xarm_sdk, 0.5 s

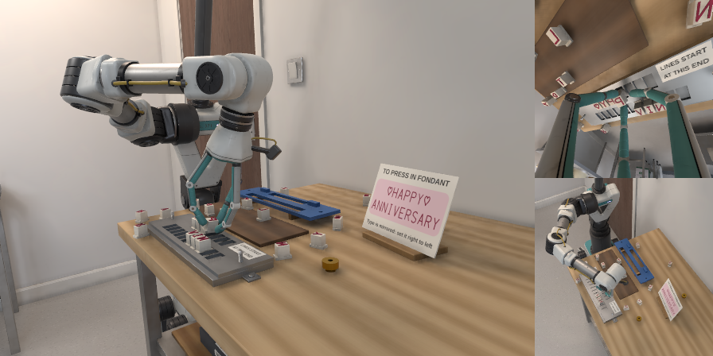R 635 -220 48, -33 -12 -94, 51 -86 -7, 26, tips 0 -19 200, 17 10 199, -17 10 199. Camera 1302 -502 268, -84 52 -19, 53 85 -4
arm.set_servo_cartesian([634.6, -220.0, 47.7, -175.9, 20.0, 32.3])
arm.set_gripper_position(127)
arm.move_thumb(0.0, -18.9, 199.8)
arm.move_index(17.0, 9.8, 199.5)
arm.move_middle(-17.1, 10.1, 199.4)

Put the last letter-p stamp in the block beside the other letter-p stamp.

arm.set_servo_cartesian([638.4, -216.1, 39.9, -174.7, 18.3, 32.7])
arm.set_gripper_position(117)
arm.move_thumb(0.0, -17.7, 199.5)
arm.move_index(17.2, 9.8, 199.4)
arm.move_middle(-16.0, 8.8, 198.9)
